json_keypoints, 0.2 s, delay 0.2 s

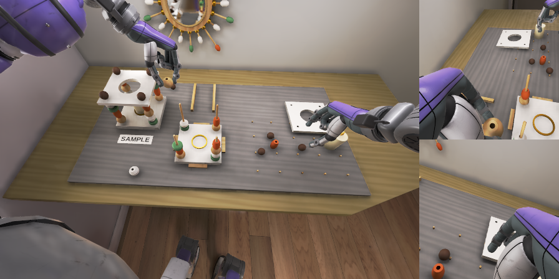R 473 -152 115, -7 26 -96, 99 16 -2, 35, tips 15 12 124, 15 81 125, 7 44 74, -10 40 65. L 455 257 187, -38 -21 -90, -76 62 18, 13, tips 15 -27 124, 15 -64 125, 6 -45 63, -10 -43 56. Base. Head 20 59. Camera 144 23 493, 48 18 -86, 34 -94 0
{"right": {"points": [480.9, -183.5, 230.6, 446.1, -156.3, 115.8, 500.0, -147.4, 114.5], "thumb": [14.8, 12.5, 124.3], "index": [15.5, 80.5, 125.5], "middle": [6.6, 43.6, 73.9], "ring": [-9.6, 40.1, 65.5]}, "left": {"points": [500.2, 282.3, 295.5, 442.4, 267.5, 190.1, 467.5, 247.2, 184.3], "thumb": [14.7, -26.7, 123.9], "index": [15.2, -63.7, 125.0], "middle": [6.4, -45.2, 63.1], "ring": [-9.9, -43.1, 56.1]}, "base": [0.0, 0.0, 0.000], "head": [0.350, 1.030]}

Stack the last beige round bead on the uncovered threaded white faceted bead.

{"right": {"points": [520.0, -267.7, 219.3, 492.0, -242.2, 102.1, 546.9, -241.3, 102.1], "thumb": [14.9, 12.3, 124.3], "index": [15.5, 80.7, 125.5], "middle": [6.6, 43.6, 74.0], "ring": [-9.6, 40.1, 65.6]}, "left": {"points": [483.0, 257.7, 285.6, 429.4, 238.2, 179.5, 444.6, 225.7, 176.0], "thumb": [15.7, -35.7, 121.9], "index": [16.2, -55.7, 123.0], "middle": [6.4, -45.2, 62.1], "ring": [-9.9, -43.1, 55.3]}, "base": [-0.1, -0.1, 0.000], "head": [0.350, 1.028]}
